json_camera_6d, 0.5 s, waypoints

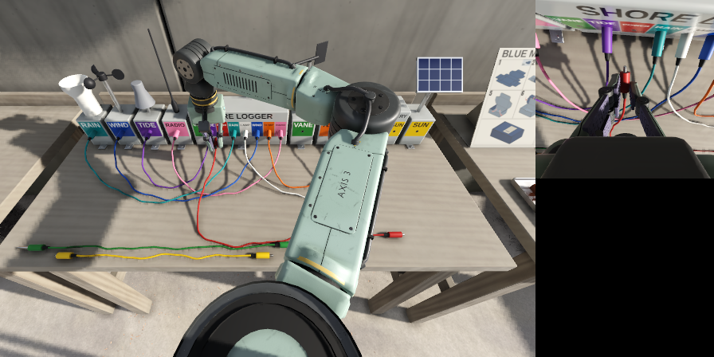R -155 -108 707, -1 57 82, 100 -4 4, 13. Base. Head 0 50. Camera 563, 0 -64 -77
{"arm": {"position": [-0.155, -0.108, 0.707], "rotation": [-0.059, -0.820, 0.569, 0.998, -0.043, 0.041], "gripper": 0.013}, "base": [0.000, 0.000, 0.000], "head": [-0.002, 0.880]}

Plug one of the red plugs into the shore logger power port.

{"arm": {"position": [-0.148, -0.122, 0.739], "rotation": [-0.002, -0.827, 0.562, 1.000, -0.003, -0.001], "gripper": 0.000}, "base": [0.000, 0.000, 0.000], "head": [-0.001, 0.879]}
